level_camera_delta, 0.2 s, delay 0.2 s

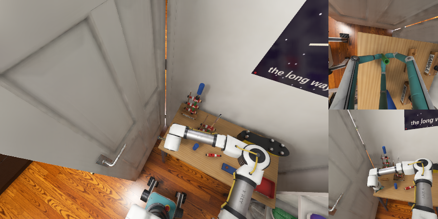R 48 956 293, 3 95 32, 76 -23 61, 12, tips 0 -11 200, 12 7 201, -11 6 200. Base. Camera 985, 0 86 51, 100 0 0

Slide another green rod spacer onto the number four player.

R501491501500500500488t500507498i490494496m509495497
